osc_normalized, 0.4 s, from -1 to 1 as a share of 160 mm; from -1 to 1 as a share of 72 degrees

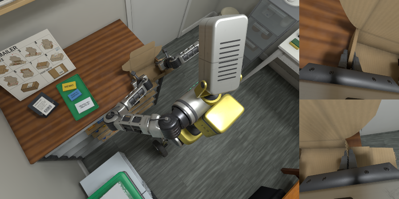R 458 -123 899, 66 3 -75, 5 -100 0, 2. L 458 96 896, 65 -6 -76, -7 -100 2, 12. Base. Camera 27 400 1921, 23 -26 -94, -66 -75 5

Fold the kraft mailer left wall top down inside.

[0.000, 0.000, 0.000, 0.000, 0.000, 0.000, 1.00, -0.001, -0.001, -0.103, 0.001, -0.002, -0.002, 0.82, 0.000, 0.000, 0.000]
